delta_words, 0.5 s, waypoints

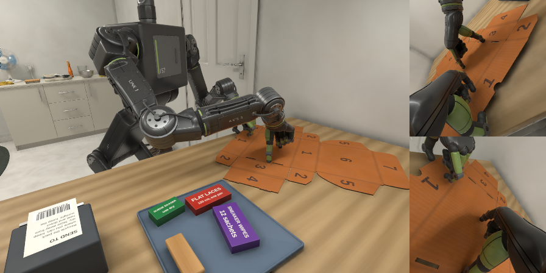R 230 337 676, 8 100 -3, 56 -2 83, 76, tips 15 -17 121, 15 104 124, 6 44 74, -10 40 66, -21 39 60. L 150 341 839, 13 99 -5, -56 12 82, 28, tips 18 -17 107, 17 -75 108, 6 -44 74, -10 -40 66, -22 -39 60. Base. Camera 349, -1 38 93, 100 3 0

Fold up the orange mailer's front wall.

R left 4 down 21 near 2 tipleft 1 close 16t499510502i501487503m500500500r500500500l500500499 L right 6 up 15 near 3 tipaway 0 close 2t497497498i500500500m500500499r500500500l501501500 B500500500
